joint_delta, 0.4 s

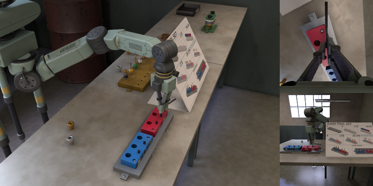R joints -41 113 92 65 68 98 -94, 833 76 96, -1 0 -100, 94 -35 -1, 4. Torso joints 571. Base. Camera 1118 -765 767, -34 75 -56, 91 41 -1

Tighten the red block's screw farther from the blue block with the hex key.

R497516525507473481230496 B500500500
